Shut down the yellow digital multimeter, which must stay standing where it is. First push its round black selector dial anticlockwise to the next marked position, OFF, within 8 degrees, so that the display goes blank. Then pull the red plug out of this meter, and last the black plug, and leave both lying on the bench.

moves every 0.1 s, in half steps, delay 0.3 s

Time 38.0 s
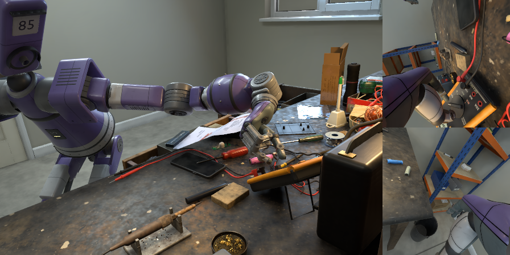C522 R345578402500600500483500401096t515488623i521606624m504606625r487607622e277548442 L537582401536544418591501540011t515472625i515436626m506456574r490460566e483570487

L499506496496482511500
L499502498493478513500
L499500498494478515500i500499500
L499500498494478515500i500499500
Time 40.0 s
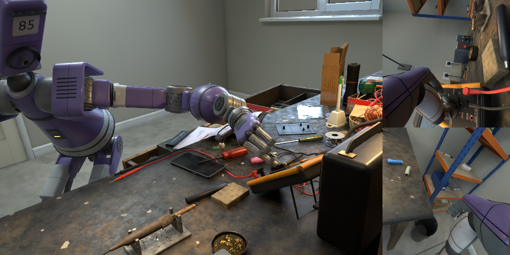C522 R345578402500600500483500401096t515488623i521606624m504606625r487607622e277548442 L538584399563554444535545582004t515467623i516440624m506456571r490460563e482575510

Lt500499500i500501500
L500498503503506498500
L498496504505512494500t500499500
L496488508505514491500
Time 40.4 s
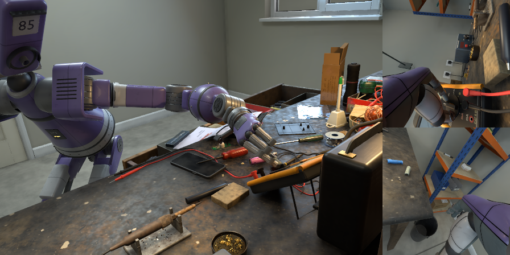C522 R345578402500600500483500401096t515488623i521606624m504606625r487607622e277548442 L538584399563554444534545582013t515473624i515434625m506457574r490460566e482575510

L491482515505512494500
L485486517507506509500e501484512
L481494515510502525500e503472513
L480498513510498533500
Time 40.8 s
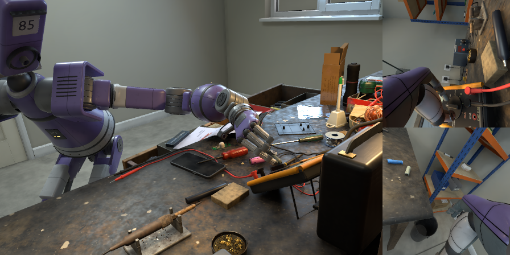C522 R345578402500600500483500401096t515488623i521606624m504606625r487607622e277548442 L537582400561553441543541581012t515472625i515435625m506457574r490460566e481577509

L481502512509496534500
L480506510510496535500
L480508510510496533500
L480514510509498531500
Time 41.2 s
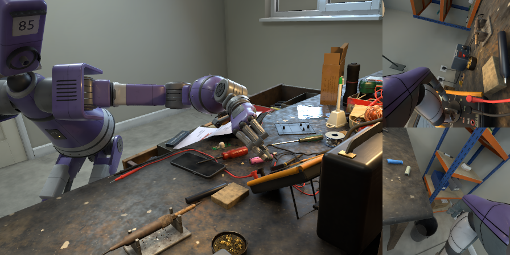C522 R345578402500600500483500401096t515488623i521606624m504606625r487607622e277548442 L533581404550567444536543583012t515472625i515435625m506457574r490460566e482573511

L482518509505498526500
L486520505504498522500
L490516503504500515500
L493510501502500509500
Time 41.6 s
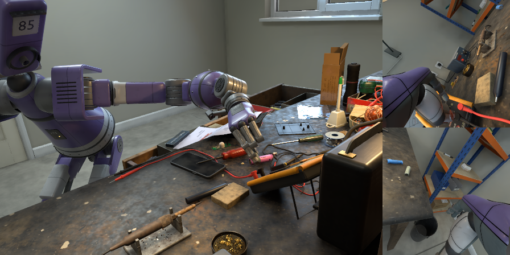C522 R345578402500600500483500401096t515488623i521606624m504606625r487607622e277548442 L528584406533580450524544586012t515472625i515435625m506457574r490460566e482570512

hold
hold
hold
L502504496t500498500i500501500
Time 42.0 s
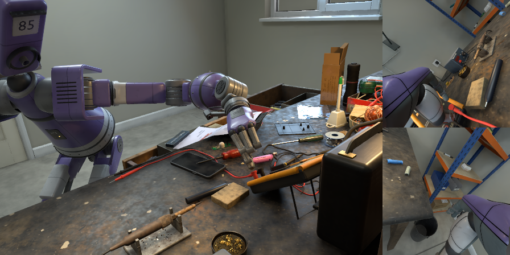C522 R345578402500600500483500401096t515488623i521606624m504606625r487607622e277548442 L525587407525584452518545587012t515472625i515435625m506457574r490460566e482571512

L502510493t501488497i502511497m500500499r500500499
L504514492500498500500t500498500i500502500m499500500r500501500e502494496
L504514492t501490497i501509497m500500499r500500499
L504512492t502480492i503519492m500500497r500500497
L504510492t500499500i500501500m501500500r500499500
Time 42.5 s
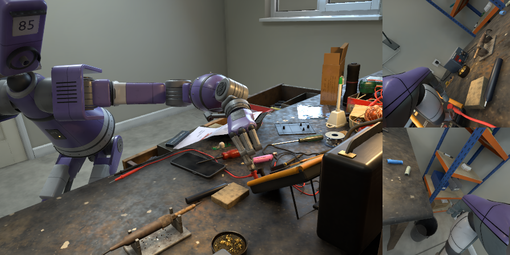C522 R345578402500600500483500401096t515488623i521606624m504606625r487607622e277548442 L526589406526584452518545587003t516467623i516440624m506457574r490460566e482571511

L504510495t500501500i499499501m500500499r500500499
L504512495502500499500m500500499r500500499
Lt501499500i500499501m500500497r500500497
L503512498t500507502i499491503m500500502r500500502
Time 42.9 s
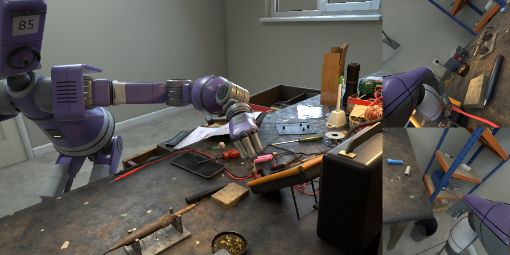C522 R345578402500600500483500401096t515488623i521606624m504606625r487607622e277548442 L526590404526583451518545587000t515460622i517446622m507457572r490459564e482570510

Li498489503m500500502
Li498488504
Li498492502m500500501
Lt499502501i499494502
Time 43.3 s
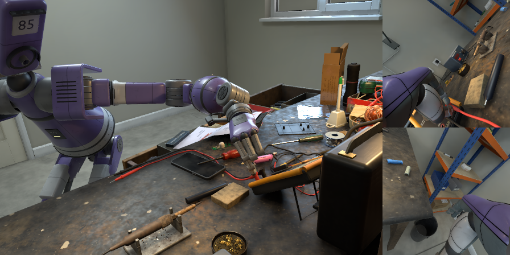C522 R345578402500600500483500401096t515488623i521606624m504606625r487607622e277548442 L527591404527583451518545587000t516464623i516443624m507457572r490460564e482570510

hold
L502508499502502499500t499499501i500502501
L502508499504508495500t499496500i501508499
L502508499508516491500t499495500i501510499
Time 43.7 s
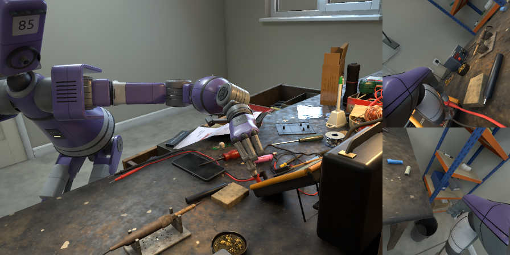C522 R345578402500600500483500401096t515488623i521606624m504606625r487607622e277548442 L527591404526583451518545587007t516468624i515436626m507457574r490460566e482571510

L502508499510520490500t500494500i502511499
L502508499509518488500i501508499
L502510499507510492500t500495500i501504499
Lt500495500
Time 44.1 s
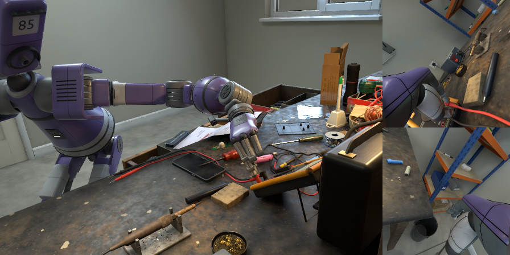C522 R345578402500600500483500401096t515488623i521606624m504606625r487607622e277548442 L527591404526583451527542587001t515464624i515439627m507457574r490460566e482571508

Lt501489496i503519494m500500499r500500499
Lt503473486i507536483m500500497r500500497
Lt505468480i508539480r500505503
Lr500500509
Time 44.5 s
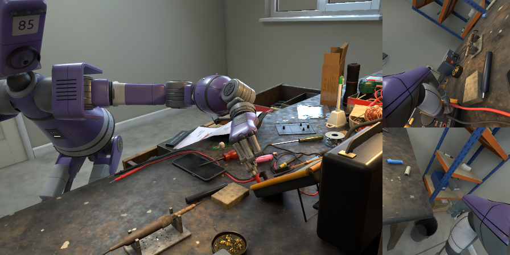C522 R345578402500600500483500401096t515488623i521606624m504606625r487607622e277548442 L527591404527583452534539586000t515458625i515441627m507457574r490460566e483571506

Lr499498512
Lr499496512
Lr499495512
Lr499494512
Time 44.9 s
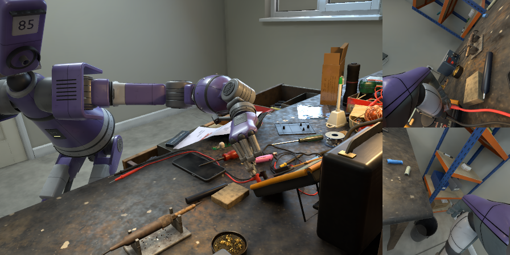C522 R345578402500600500483500401096t515488623i521606624m504606625r487607622e277548442 L527590403527583451534539586000t516451621i516444626m507457571r490462571e483571506

Lr499492512
Lr499491511
Lr499490511
Lr500492509
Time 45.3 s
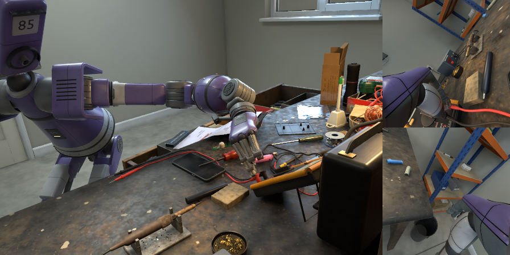C522 R345578402500600500483500401096t515488623i521606624m504606625r487607622e277548442 L527590403527583451534539586000t516451621i516444626m507457571r489455586e483571506

Lr500494508
Lr500496506
Lr500497506
Lr501510502
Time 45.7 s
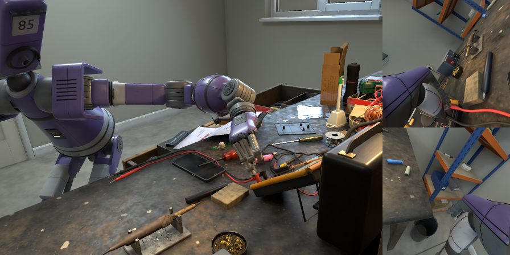C522 R345578402500600500483500401096t515488623i521606624m504606625r487607622e277548442 L527590403527583451534539586000t516451621i516444626m507457571r488444599e483571506

Lr500498505
Lr500494506
Lr499489507
Lr500492506
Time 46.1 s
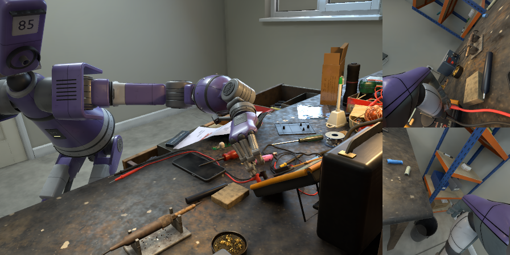C522 R345578402500600500483500401096t515488623i521606624m504606625r487607622e277548442 L527590403527583451534539586000t516451621i516444626m507457571r489446606e483571506

Lr500495505
Lr500495505
Lr500495504
Lr500495504
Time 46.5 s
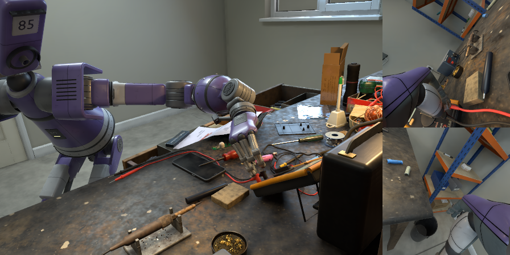C522 R345578402500600500483500401096t515488623i521606624m504606625r487607622e277548442 L527590403527583451534539586000t516451621i516444626m507457571r488435614e483571506

Lr500494504
hold
hold
L502502506t500515503i501502498m500500503r501531475
L499490508t499521503i499490500r502534447
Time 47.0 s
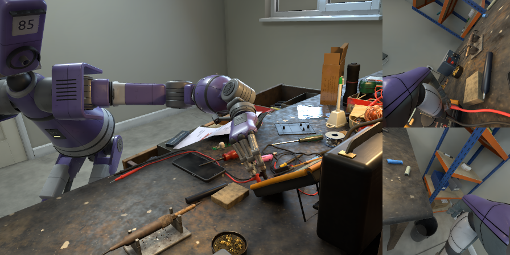C522 R345578402500600500483500401096t515488623i521606624m504606625r487607622e277548442 L527590403527583451534539586000t516451621i516444626m507457571r488428620e483571506

L500484503499492506500t499520502i499488500r502527449
L499480496493484511500r501506472
L501484492491476515500t500505500r501501493
L504488489489474516500r500500497e499486516
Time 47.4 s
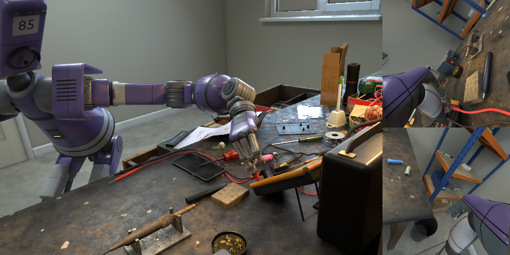C522 R345578402500600500483500401096t515488623i521606624m504606625r487607622e277548442 L527590404527584452534538586000t516460623i516445625m507457573r489455598e483571506

L503492488488476514500e500484513
L503496490490480513500t500499501e499494508
L502498493493488508500e501496504
hold
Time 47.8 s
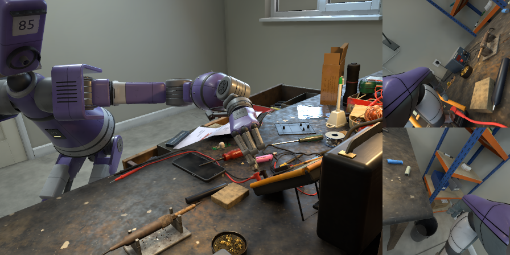C522 R345578402500600500483500401096t515488623i521606624m504606625r487607622e277548442 L527586403526583452516546587013t515473624i515433626m507457574r490461568e483569509

hold
hold
L499502506500496503500t500502500i500498500
L499504511498492507500t500505500i500494500
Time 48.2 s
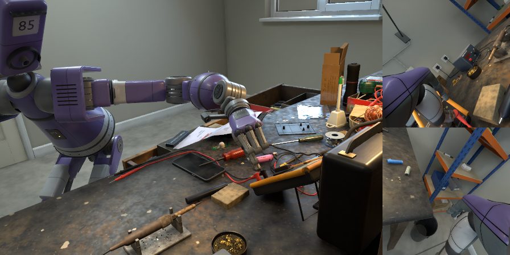C522 R345578402500600500483500401096t515488623i521606624m504606625r487607622e277548442 L527586401526583450505551586012t515472625i515433626m507457574r490460567e483568510

L499508516496490508500
L499510516495488509500
L500512510496490508500
L501516504498494504500
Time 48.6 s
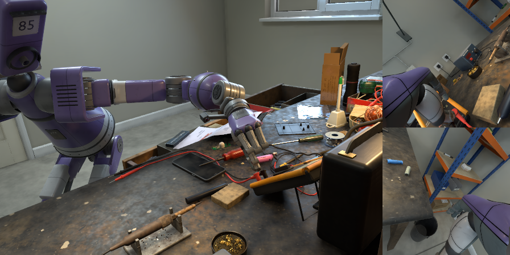C522 R345578402500600500483500401096t515488623i521606624m504606625r487607622e277548442 L527586402526583450501551586015t515474625i515432626m507457574r490460567e482567511

L502516499i499501500
L503514498i500501500
L502512496
L502512496
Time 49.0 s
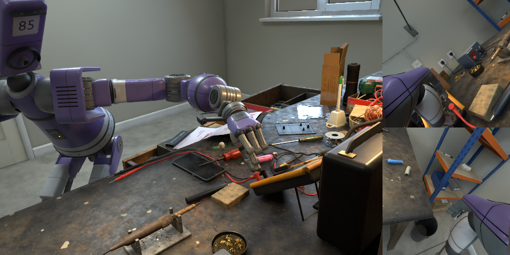C522 R345578402500600500483500401096t515488623i521606624m504606625r487607622e277548442 L527589405525583450493554584020t515477625i515428626m507457574r490460567e482567515

L502510496
L502508499
hold
Li500501499
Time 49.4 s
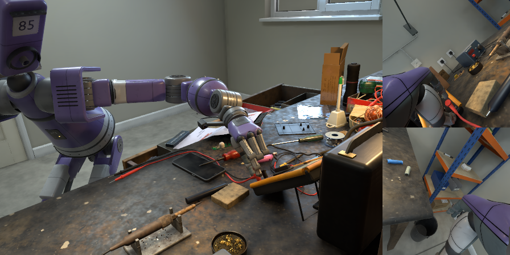C522 R345578402500600500483500401096t515488623i521606624m504606625r487607622e277548442 L528591404525583449493554584020t515477625i515428626m507457574r490460567e482568514

hold
hold
L500500497502506499500t500496500i499503500
L502498496504512495500t500494500i499504500
L501498494507516489500i500505500
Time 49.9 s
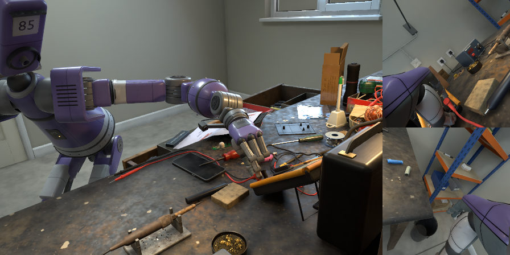C522 R345578402500600500483500401096t515488623i521606624m504606625r487607622e277548442 L528592404525583449493554584019t515477625i515429625m507457574r490460567e482569514

L502498496509520485500t500495500i500505500
L502498496511526484500t500499500i501505500
L501498494511528484500i501505500
L501498494511526484500i500505500
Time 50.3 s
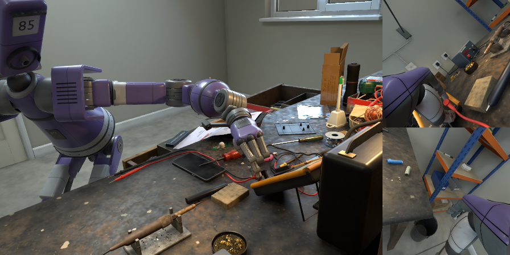C522 R345578402500600500483500401096t515488623i521606624m504606625r487607622e277548442 L528592403525583450503550586013t515473625i515433625m507457574r490460567e482571511

L499498496511526484500i500505500
L502500499509524485500i500505500
L500500500507518489500i501505500
L500500500504510495500i501505500
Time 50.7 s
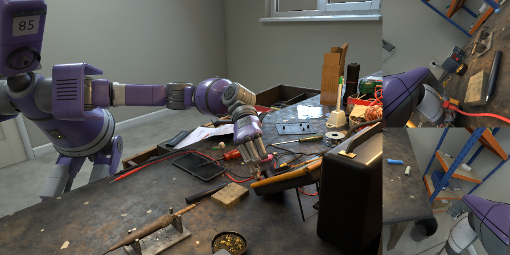C522 R345578402500600500483500401096t515488623i521606624m504606625r487607622e277548442 L528592402525584452526542587009t516472625i516439626m507457574r490460567e483572505

Li501506500
Lt499498500i500504500
Lt500482495i502516493m500500499r500500498
Lt502471489i505525486m500500497r500500497
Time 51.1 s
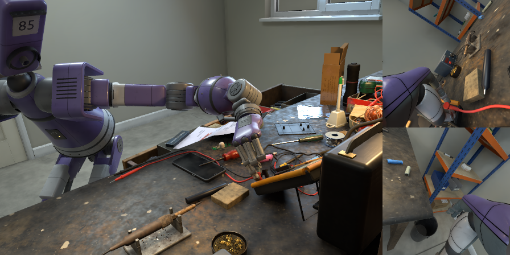C522 R345578402500600500483500401096t515488623i521606624m504606625r487607622e277548442 L528592402525584452539537585007t516472625i516444626m507457574r490460567e483571501

Lt503472489i505525486r500500497
Lt503475491i504522489m500500497r500500497
Lm500500497r500500497
Lm500500497r500504504
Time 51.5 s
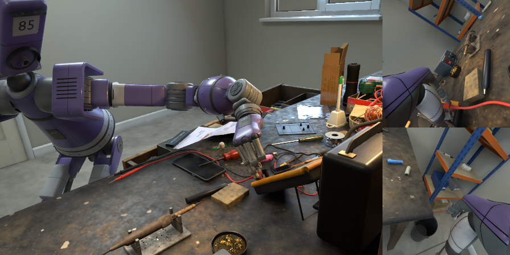C522 R345578402500600500483500401096t515488623i521606624m504606625r487607622e277548442 L528592402525584452539537585000t515467624i517449625m507457572r490460564e483571501

Lt503478492r500500510
Lr499499511
Lr499497512
Lr499496512
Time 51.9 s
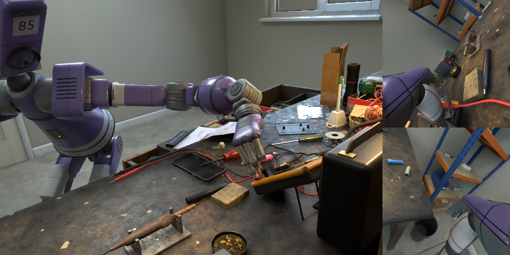C522 R345578402500600500483500401096t515488623i521606624m504606625r487607622e277548442 L528592402525584452539537585000t515466624i517448625m507457569r490462564e483571501

Lr499494512
Lr499493512
Lr499491512
Lr500491511
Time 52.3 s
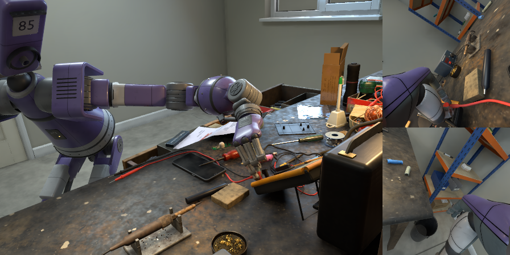C522 R345578402500600500483500401096t515488623i521606624m504606625r487607622e277548442 L528592402525584452538537585000t515466624i517448625m507457568r489459580e483571501

hold
hold
L497500502
L495500504
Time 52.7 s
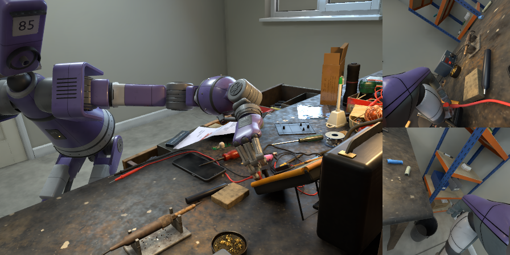C522 R345578402500600500483500401096t515488623i521606624m504606625r487607622e277548442 L528592402525584452538537585000t515466624i517448625m507457568r488448595e483571501

L492500506
L491500507
L491500507
L494500505
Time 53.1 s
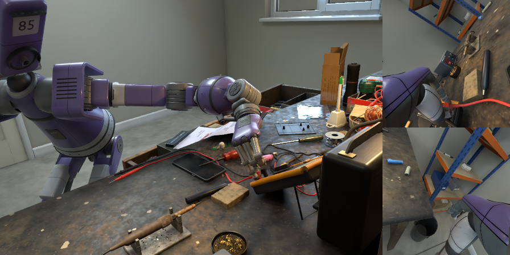C522 R345578402500600500483500401096t515488623i521606624m504606625r487607622e277548442 L527592402525584452538537585000t515466624i517448625m507457568r488446596e483571501

L498500504
hold
L498500501
hold
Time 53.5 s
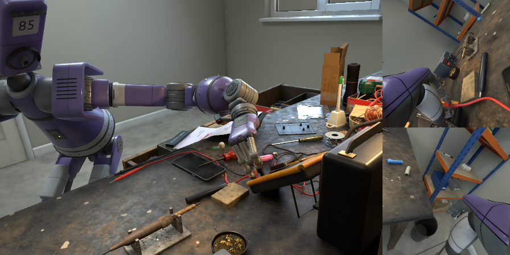C522 R345578402500600500483500401096t515488623i521606624m504606625r487607622e277548442 L526592404525584452538537585000t515466624i517448625m507457568r488446596e483572504

hold
Lr501510501
Lr500500505
Lr500496507
Lr500490509
Lr500493507
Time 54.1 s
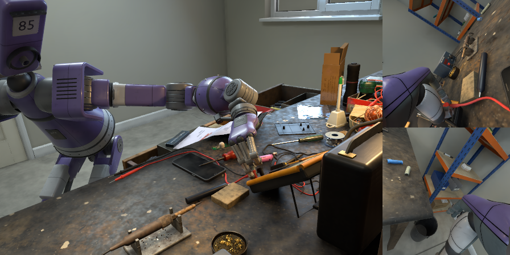C522 R345578402500600500483500401096t515488623i521606624m504606625r487607622e277548442 L526592404525584452538537585000t515466624i517448625m507457568r488448597e483572504

Lr500496506
Lr500496506
Lr500496505
hold
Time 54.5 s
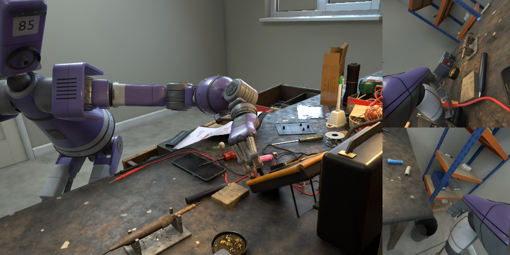C522 R345578402500600500483500401096t515488623i521606624m504606625r487607622e277548442 L526592404525584452538537585000t515466624i517448625m507457568r488443607e483572504

hold
Lr500497505
Lr500496505
Lr500495505
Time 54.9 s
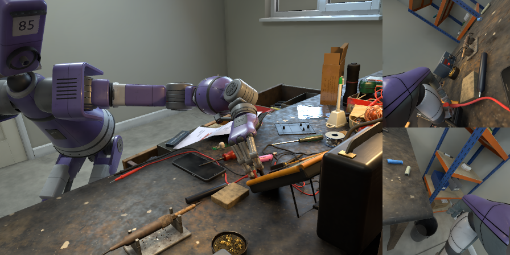C522 R345578402500600500483500401096t515488623i521606624m504606625r487607622e277548442 L526592404525584452538537585000t515466624i518448625m507457568r488438613e483572504

Lr499494504
Lr499494504
hold
hold
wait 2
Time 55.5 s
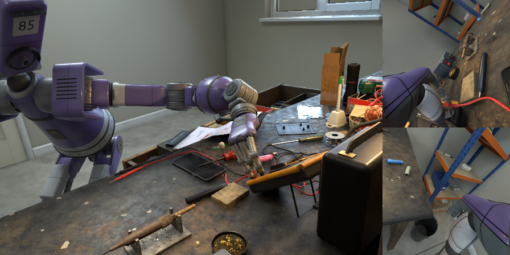C522 R345578402500600500483500401096t515488623i521606624m504606625r487607622e277548442 L526592404525584452538537585000t515466624i518448625m507457568r488430621e483572504

L502504499502502503500
L503506498506504511500
L505506496508506517500
L506506498510508520500
L506506498509508518500
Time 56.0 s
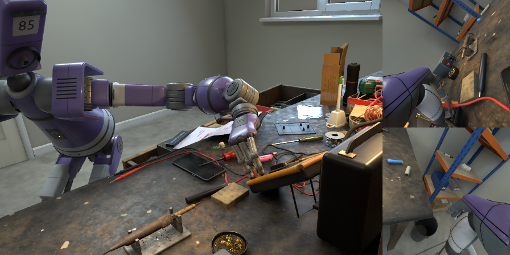C522 R345578402500600500483500401096t515488623i521606624m504606625r487607622e277548442 L526592404522585453539537585000t515466624i517448625m507457568r487428622e483572503

L504506499509506515500
L506506501509506515500r501500501
L506506501509506515500
L503506500511506517500r501501502
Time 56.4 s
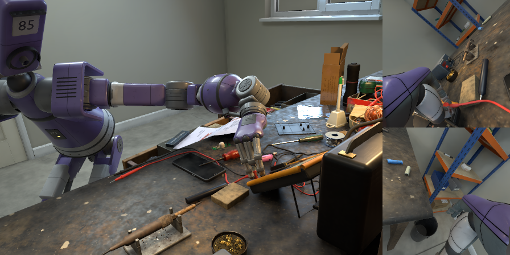C522 R345578402500600500483500401096t515488623i521606624m504606625r487607622e277548442 L526592403509589456539538584000t515465624i518449625m507457568r487428621e484569496

L503504500512506516500r500501503
L504502502513506517500t504479492r499501503
L504500502513506517500
L501498502
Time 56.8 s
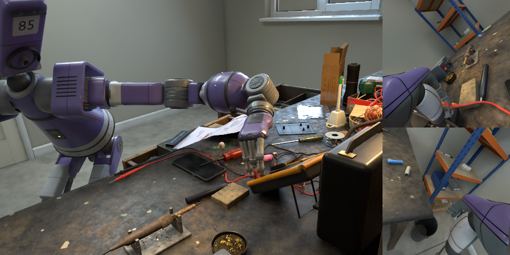C522 R345578402500600500483500401096t515488623i521606624m504606625r487607622e277548442 L526591404497591460539538584000t514466624i518449625m507457568r489429621e484565488

L497494502502500499500r500498498
L496494505498498494500r500499498
L498492504498496494500
L497494502499498496500
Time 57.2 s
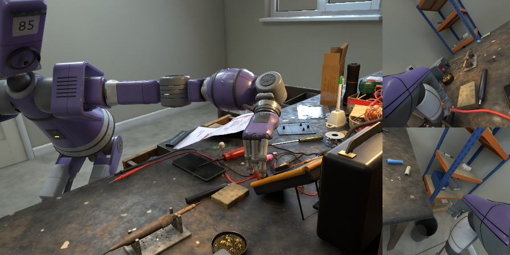C522 R345578402500600500483500401096t515488623i521606624m504606625r487607622e277548442 L526591404488593465539536585000t512460622i518455623m507457568r488430623e482559476

L496494505498498497500
L496494505495496494500
L496494505495496491500
L497494502497498492500
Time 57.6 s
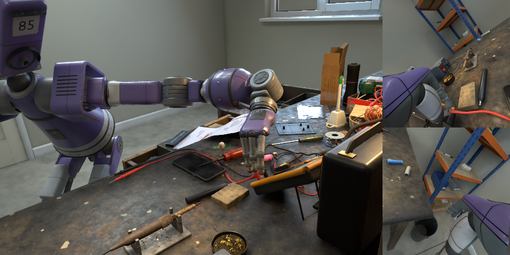C522 R345578402500600500483500401096t515488623i521606624m504606625r487607622e277548442 L526589405493593464539536585000t511460622i518455623m507457568r488429622e483563483

L498498501
hold
hold
L500500500496492498500t504505502i500499499m500500506r501518489
